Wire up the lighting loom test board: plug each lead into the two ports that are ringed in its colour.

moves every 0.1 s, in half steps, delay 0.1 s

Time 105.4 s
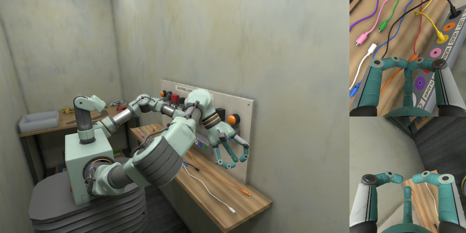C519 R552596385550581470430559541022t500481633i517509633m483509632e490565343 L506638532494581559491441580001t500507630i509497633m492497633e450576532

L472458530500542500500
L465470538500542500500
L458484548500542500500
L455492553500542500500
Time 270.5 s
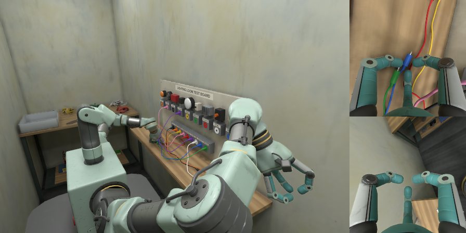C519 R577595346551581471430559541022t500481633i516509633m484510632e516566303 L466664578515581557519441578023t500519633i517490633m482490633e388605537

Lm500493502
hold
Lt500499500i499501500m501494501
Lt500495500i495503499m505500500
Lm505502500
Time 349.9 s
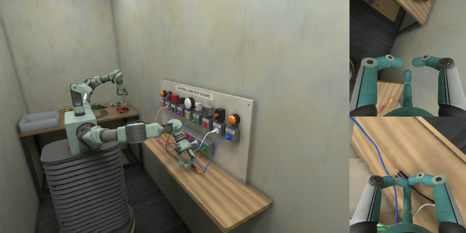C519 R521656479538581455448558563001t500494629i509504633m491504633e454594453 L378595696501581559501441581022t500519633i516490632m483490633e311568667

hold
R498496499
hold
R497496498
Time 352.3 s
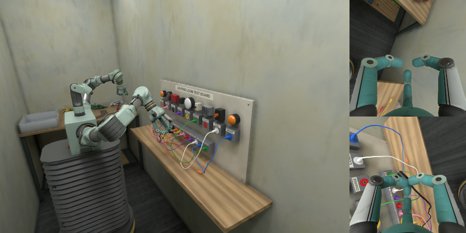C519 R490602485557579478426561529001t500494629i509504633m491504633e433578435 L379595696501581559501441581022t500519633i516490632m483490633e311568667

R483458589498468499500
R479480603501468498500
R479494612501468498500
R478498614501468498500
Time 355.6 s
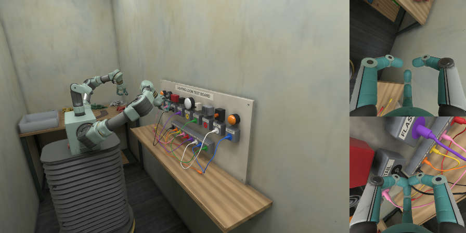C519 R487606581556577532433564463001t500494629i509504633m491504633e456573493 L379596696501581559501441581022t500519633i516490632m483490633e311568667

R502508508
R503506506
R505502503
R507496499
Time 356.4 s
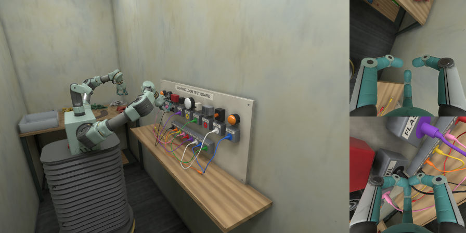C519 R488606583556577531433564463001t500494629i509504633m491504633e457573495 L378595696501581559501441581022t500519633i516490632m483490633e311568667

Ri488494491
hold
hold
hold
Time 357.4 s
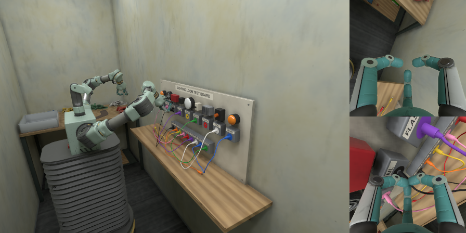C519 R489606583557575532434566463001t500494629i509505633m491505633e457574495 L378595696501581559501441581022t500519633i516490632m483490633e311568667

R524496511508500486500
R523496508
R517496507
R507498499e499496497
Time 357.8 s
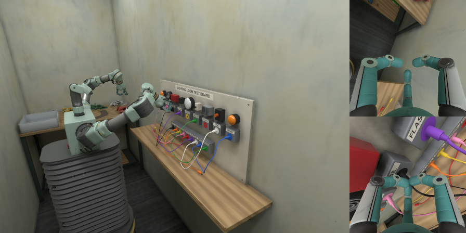C519 R490606584562570535438571466002t500496629i509507633m491507632e458575494 L378595696501581559501441581022t500519633i516490632m483490633e311568667

R497502494t500502499
R495502493
R494500494
hold
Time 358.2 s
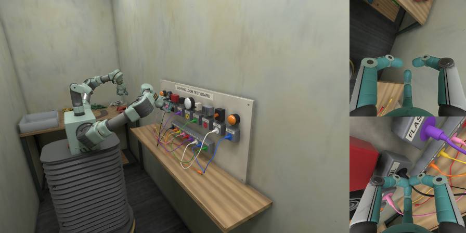C519 R490606584563570535439572466001t500494629i509505633m491505633e457574493 L379596697501581559502441581022t500519633i516490632m483490633e311568667

hold
hold
hold
hold
R498496495
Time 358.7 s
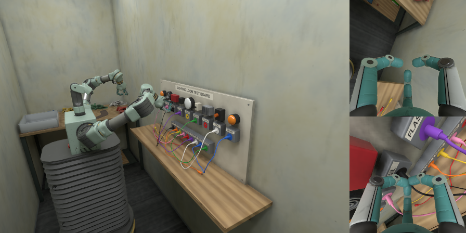C519 R490606584563570535439572466001t500494630i509504633m491504633e457574493 L379596696501581559501441581022t500519633i516490632m483490633e311568667

hold
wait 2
R498498495t500503498i489495492m511495492
Rt500497501i497499496m503499496
Rt500490502i505504499m495504499
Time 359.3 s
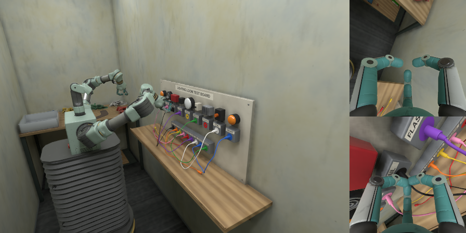C519 R490606583563570535439572466001t500493630i509504633m491504633e457574493 L378596696501581559501441581022t500519633i516490632m483490633e310568667

Rt500488503i508506500m492506500
Rt500490502i509507500m492507500
Rt500494501i505503501
Rt500498500m498501500
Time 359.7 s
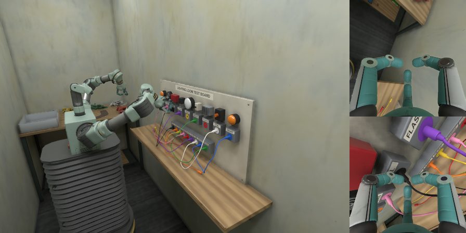C519 R489606583563570535439572466022t500481632i516510632m484510632e457574493 L378595696501581559501441581022t500519633i516490632m483490633e310568667

hold
R497496498
R496496495
R490492492
R485488490
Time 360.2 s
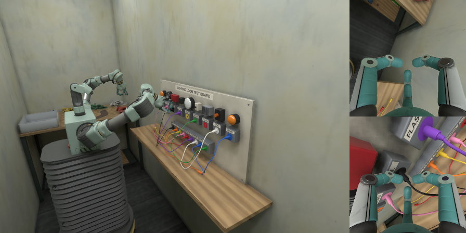C519 R489606583563570535439572466022t500481632i517510633m483510632e457574492 L378596696501581559501441581022t500519633i516490632m483490633e310568667

R475480484
R465468476
R460460462500504500500
R461456442500512500500
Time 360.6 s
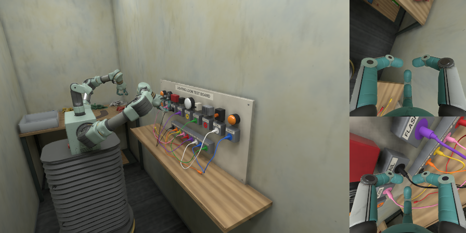C519 R484602579563570535439572466022t500481632i517510633m483510632e455570490 L378596696501581559501441581022t500519633i516490632m483490633e310568667

R466464417499520502500
R472474393498530503500
R478482378500536504500
R482486371500540504500
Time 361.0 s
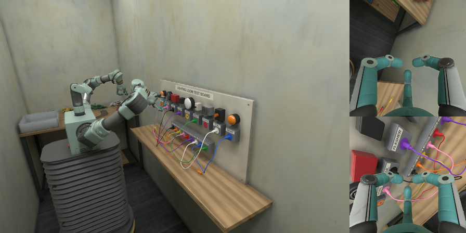C519 R479597562567570524434571476022t500481632i517510633m483510632e450565479 L378595696501581559501441581022t500519633i516490632m483490633e311568667

R491490369499540506500
R501496370497540505500
R515500374497540505500
R527504378498540503500
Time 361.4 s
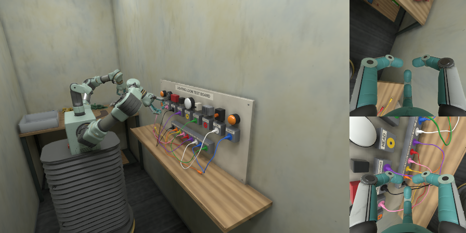C519 R479596539568573507428569493022t500481632i517510633m483510632e445564466 L378595696501581559501441581022t500519633i516490632m483490633e311568667

R536506378500540504500
R540508378500540504500
R540508378500540504500
R540508378500538504500
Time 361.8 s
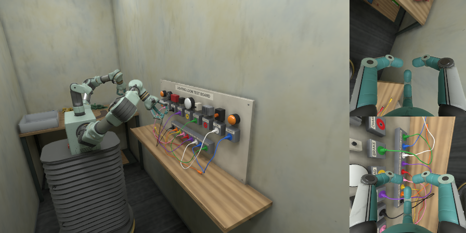C519 R486598517566575491426567511022t500481632i517510633m483510632e441567454 L379595696501581559501441581022t500519633i516490632m483490633e311568667

R539508380500538504500
R542508379500540504500
R542508379501540503500
R542508379501540503500
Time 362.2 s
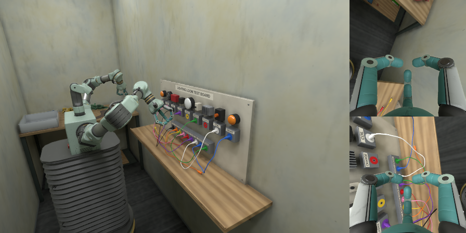C519 R493600495560577476429564529022t500481632i517509633m483510632e437571444 L379595696501581559501441581022t500519633i516490632m483490633e311568667

R538512382501538503500
R536520385501538503500
R530536393501538503500
R523556401503540504500
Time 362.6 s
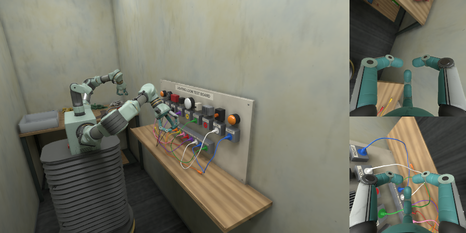C519 R500604474551578464436562545022t500481632i517509633m483510632e435577438 L379595696501581559501441581022t500519633i516490632m483490633e311568667

R518574409503540504500
R513586416501540503500
R511592419502538501500
R510594421502536501500
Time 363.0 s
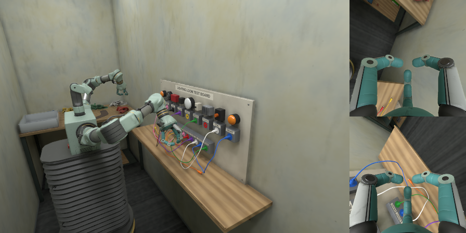C519 R502618459539580454448560560022t500481632i517509633m483510632e435586433 L379595696501581559501441581022t500519633i516490632m483490633e311568667

R508598429503534502500
R505604441502528501500
R504610461502520501500
R504614481
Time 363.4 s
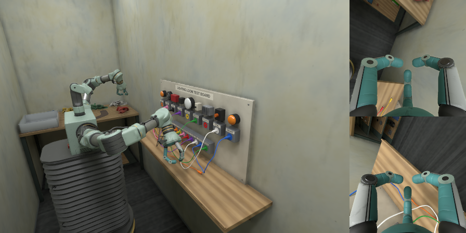C519 R504637447530581449459559570022t500481632i517509633m483510632e436597429 L379595696501581559501441581022t500519633i516490632m483490633e311568667

R508608498
R517598510500498500500e520522513
R532576520500494500500
R549552532500490500500
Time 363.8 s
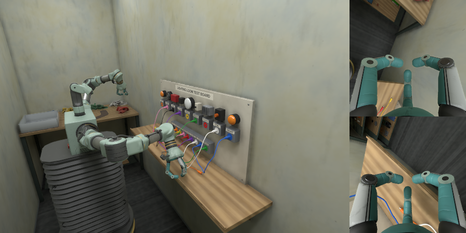C519 R507656448529581449459559570022t500481632i517510633m483510632e438602430 L379595696501581559501441581022t500519633i516490632m483490633e311568667

R564526540501484498500
R576510544501482498500
R579500546501480498500
R578498548501478498500
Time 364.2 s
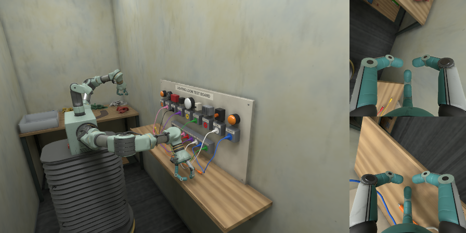C519 R520660455534581452453559566022t500481632i517509633m483510632e446601439 L379595696501581559502441581022t500519633i516490632m483490633e311568667

R568496551501478498500
R553498557500478500500
R534498562500480500500
R513498567500482500500
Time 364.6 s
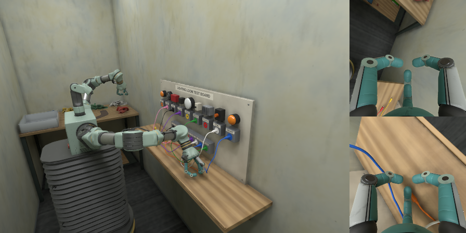C519 R531660466540581457445559559022t500481632i517509633m483510632e453600448 L379595696501581559502441581022t500519633i516490632m483490633e311568667

R495498566501488498500
R484498562501492498500
R482498549e511488525
R483498534
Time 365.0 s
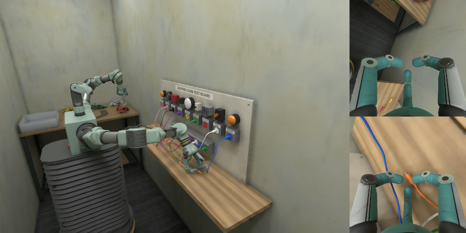C519 R530660477543581459442559556022t500481632i517510633m483510632e455599452 L379595696501581559501441581022t500519633i516490632m483490633e311568667

R489498519
R492498510
R494498506m501500501
hold
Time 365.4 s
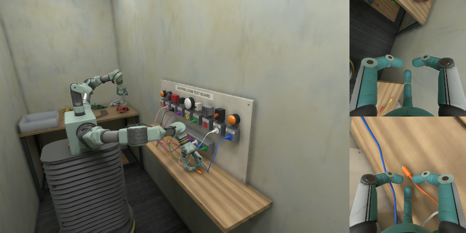C519 R529660479543581460442559556022t500481632i517509633m483509632e455598454 L379595696501581559502441581022t500519633i516490632m483490633e311568667

hold
hold
hold
hold
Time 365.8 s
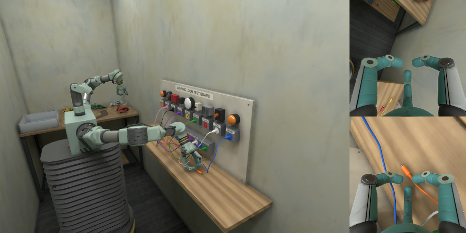C519 R529660480543581460442559556022t500481632i517509633m484509633e455598454 L379595696501581559501441581022t500519633i516490632m483490633e311568667

R499498502
Rm500500499
hold
R499496502m499500499
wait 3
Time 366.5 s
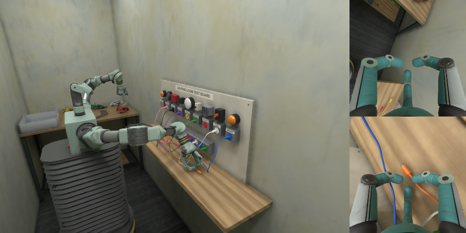C519 R529660480543581460442559556022t500481632i517509633m483509632e455598454 L379595696501581559501441581022t500519633i516490632m483490633e311568667

hold
R501498494500504500500
R504500489500510500500m500501501
R507506483500514500500
R508510482500514500500
R506516485
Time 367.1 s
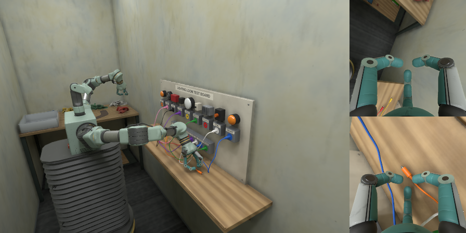C519 R530661478540581457445559559023t500481632i517509633m483510633e456598455 L379595696501581559501441581022t500519633i516490632m483490633e311568667

R505518491
R503518495
R502512497
hold
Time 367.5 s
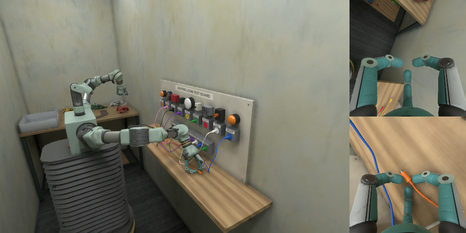C519 R531664477539581457446559561022t500481632i517509633m484510633e457600456 L379595696501581559501441581022t500519633i516490632m483490633e311568667

Rm500499500
Rm499500500
R499504497m500501500
Ri499502500m500501500
Rt500504500i496500500m504499500
R499504497t500505500i495499500m504498500
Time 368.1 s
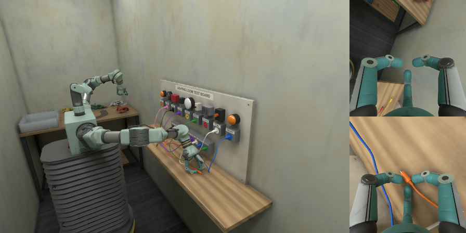C519 R531665477539581457446558561021t500481632i517508632m484509632e457600456 L378595696501581559501441581022t500519633i516490632m483490633e311568667

hold
Rt500504500i496499500m504498500
Rt500504500i496499500m504498500
Rt500499500i498500500m504498500
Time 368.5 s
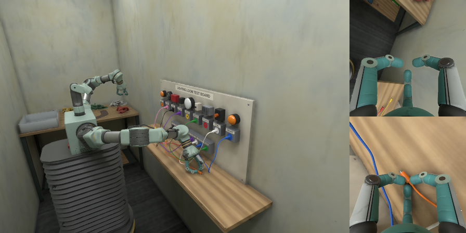C519 R531665477539581457446558561011t500487632i513506632m489506632e457600456 L378595696501581559501441581022t500519633i516490632m483490633e311568667

Ri500501500m504498500
Rm504498500
Rt500501500i498500499m502500499
Rt500504498i494498497m504498496
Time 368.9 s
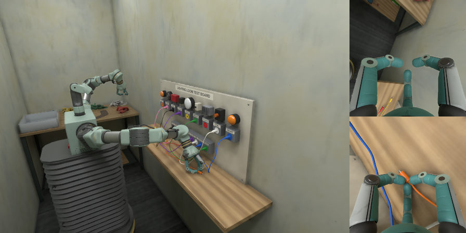C519 R531665477539581457446558561009t500485632i512506632m492504633e457600456 L379595696501581559501441581022t500519633i516490632m483490633e311568667

Rm503499497
R499504497
Rm504498497
R497504498t500502500i494498497m505498496
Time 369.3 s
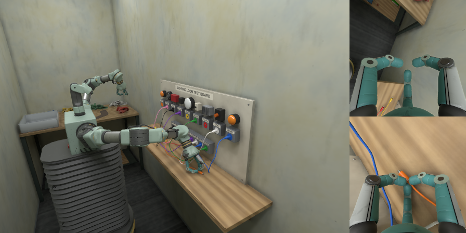C519 R531665477539581456446559561006t500488630i511505632m492504632e457600456 L378595696501581559501441581022t500519633i516490632m483490633e311568667

Rt500503500m506497496
R498506499i493497496m507497495
Rt500503499i492497495m508497494
hold
Rt500504500i490496494m509496493
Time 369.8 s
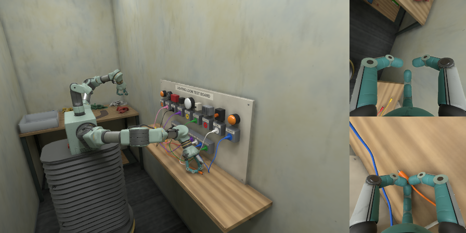C519 R531665477539581456446559561004t500490629i511504632m492503632e457600456 L378595696501581559501441581022t500519633i516490632m483490633e311568667

R499502497t500503500i490497494m510496493
R499496497t500503500i489497493
R499482497t500503499m511495492
R499464497t500504499
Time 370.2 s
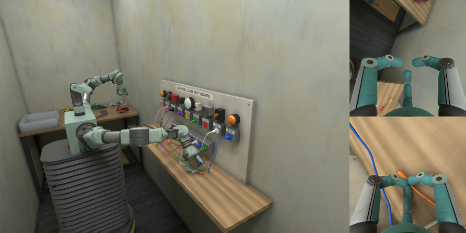C519 R531665477539581457446558561002t500492629i510503632m492503632e457600456 L379595696501581559501441581022t500519633i516490632m483490633e311568667

R498450499
R496446500i489496492
R496462500
R498480499
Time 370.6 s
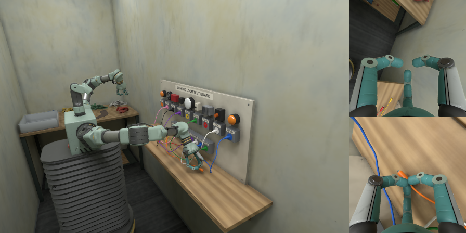C519 R531658476540581457446559560001t500493629i510503632m492503632e456597455 L379595696501581559501441581022t500519633i516490632m483490633e311568667

Ri488496492
hold
hold
Rt500504498m512494491
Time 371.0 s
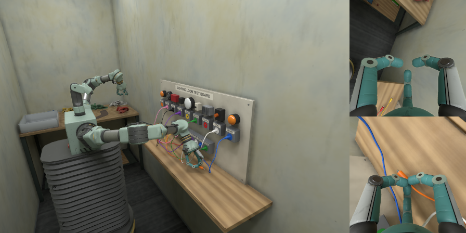C519 R531657476539581456446559561001t500493629i509503633m492503632e456596455 L379595696501581559502441581022t500519633i516490632m483490633e311568667

hold
hold
hold
hold
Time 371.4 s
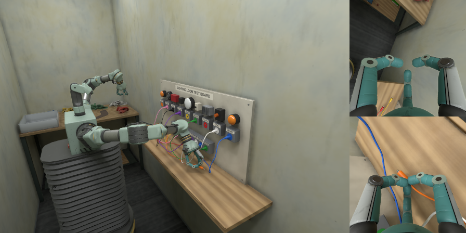C519 R531657476539581456446559561001t500493629i510503633m492503633e456596455 L379595696501581559501441581022t500519633i516490632m483490633e311568667

hold
hold
R489496499
R478496495
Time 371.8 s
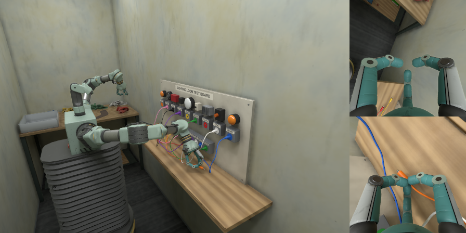C519 R531657476539581456446559561001t500493629i510503633m492503633e456596455 L379595696501581559501441581022t500519633i516490632m483490633e311568667

R457494490500502500500
R438494484
R418492482498504499500
R407494478
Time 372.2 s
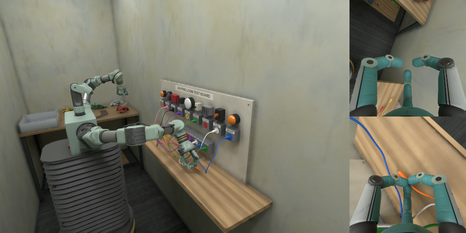C519 R521656474539581456447559561001t500493629i510503633m492503633e452596448 L379595696501581559501441581022t500519633i516490632m483490633e311568667

R398494478500504500500
R398490478
R407478482e463496456
R419462489499496502500
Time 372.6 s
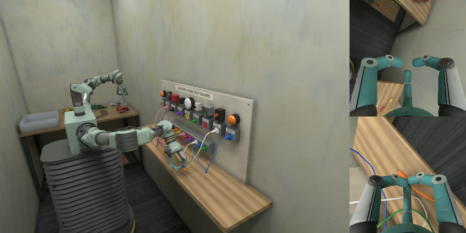C519 R504655470539581455448559562001t500493629i510503633m492503633e444597438 L379595696501581559501441581022t500519633i516490632m483490633e311568667

R439436503497490501500
R453412515497484501500
R470388525498478499500
R478374531500474500500
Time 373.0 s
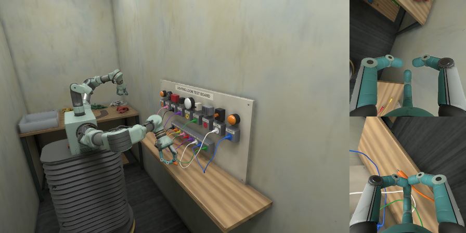C519 R495641472543580458443560556001t500493629i510503633m492503633e439592434 L379595696501581559501441581022t500519633i516490632m483490633e311568667

R483368534500472500500
R485366535500472500500e487442516
R487366536498472499500
R486370538498472499500
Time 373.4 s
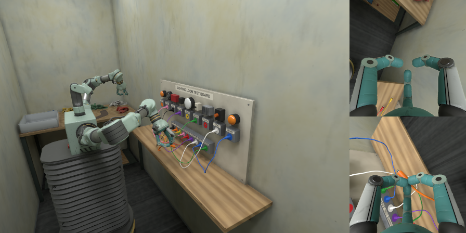C519 R493618479549580466434560546001t500493629i510503633m492503633e435582435 L379595696501581559501441581022t500519633i516490632m483490633e311568667

R484384546498472499500
R480402557500472500500
R473430577500472500500
R469454593501472498500
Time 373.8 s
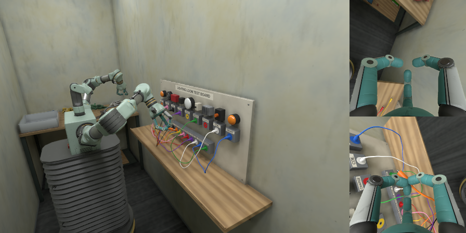C519 R490600489555580475427560533001t500493629i510503633m492503633e433571440 L379595696501581559501441581022t500519633i516490632m483490633e311568667

R465476609499474497500
R463490617499474497500
R460496622500472500500
R460498622500472500500
